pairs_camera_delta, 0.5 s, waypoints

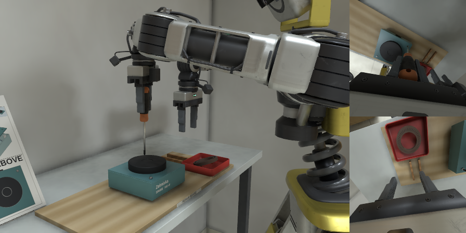R 44 33 1045, -1 98 20, -56 16 -81, 60. L -89 -26 904, -1 98 19, 35 -18 92, 33. Base. Camera 368, 0 -98 -19

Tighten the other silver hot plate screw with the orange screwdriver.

R: position x=+0 y=+1 z=+0 | L: position x=+0 y=+0 z=+1 rotation rx=+0.2 ry=-32.7 rz=-6.5 grip=-10 | base forward=+0 left=+0 turn_left=+0.0
